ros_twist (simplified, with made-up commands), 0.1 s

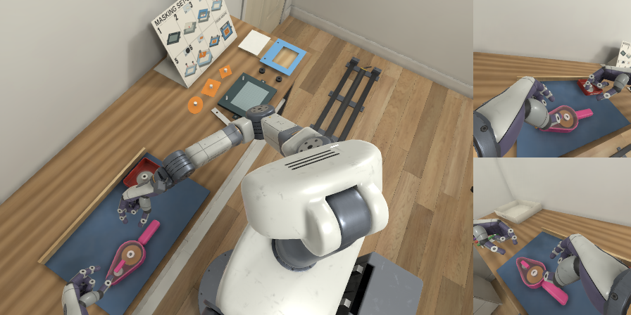R 435 75 934, -24 65 -72, 94 35 1, 17, tips 15 25 125, 15 70 125, 6 43 74, -10 40 66, -22 39 59. L 407 230 932, 1 -78 -62, -100 0 0, 16, tips 15 -25 125, 15 -69 126, 7 -44 74, -10 -41 65, -22 -39 60. Base. Camera 120 156 1789, 18 -45 -88, -85 -52 9

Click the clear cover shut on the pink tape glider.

right_twist: {linear: {x: 0.000, y: 0.000, z: 0.000}, angular: {x: 0.00, y: 0.00, z: 0.00}}
right_gripper: {position: 0.017}
right_thumb: {thumb_x: 0.000, thumb_y: 0.000, thumb_z: 0.000}
right_index: {index_x: 0.000, index_y: 0.000, index_z: 0.000}
right_middle: {middle_x: 0.000, middle_y: 0.000, middle_z: 0.000}
right_ring: {ring_x: 0.000, ring_y: 0.000, ring_z: 0.000}
right_little: {little_x: 0.000, little_y: 0.000, little_z: 0.000}
left_twist: {linear: {x: 0.000, y: 0.000, z: 0.000}, angular: {x: 0.00, y: 0.00, z: 0.00}}
left_gripper: {position: 0.016}
left_thumb: {thumb_x: 0.000, thumb_y: 0.000, thumb_z: 0.000}
left_index: {index_x: 0.000, index_y: 0.000, index_z: 0.000}
left_middle: {middle_x: 0.000, middle_y: 0.000, middle_z: 0.000}
left_ring: {ring_x: 0.000, ring_y: 0.000, ring_z: 0.000}
left_little: {little_x: 0.000, little_y: 0.000, little_z: 0.000}
cmd_vel: {linear: {x: 0.000, y: 0.000}, angular: {z: 0.00}}
